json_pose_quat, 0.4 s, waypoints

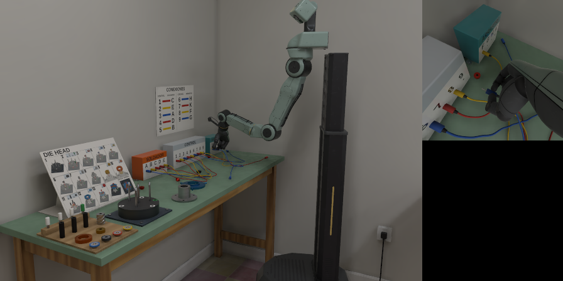R 592 -290 68, 39 22 -89, -29 -89 -35, 0, tips 22 41 129, 25 67 131, 8 54 76, -13 51 67. Base. Camera 202 2208 586, 16 -97 -18, -99 -16 0
{"arm": {"position": [0.592, -0.290, 0.068], "rotation": [0.148, -0.957, 0.177, -0.175], "gripper": 0.000, "thumb": [0.022, 0.041, 0.129], "index": [0.025, 0.067, 0.131], "middle": [0.008, 0.054, 0.076], "ring": [-0.013, 0.051, 0.067]}, "base": [0.000, 0.000, 0.000]}

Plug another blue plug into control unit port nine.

{"arm": {"position": [0.610, -0.299, 0.047], "rotation": [0.146, -0.957, 0.178, -0.178], "thumb": [0.023, 0.048, 0.125], "index": [0.027, 0.058, 0.125], "middle": [0.008, 0.053, 0.077], "ring": [-0.013, 0.050, 0.068]}}
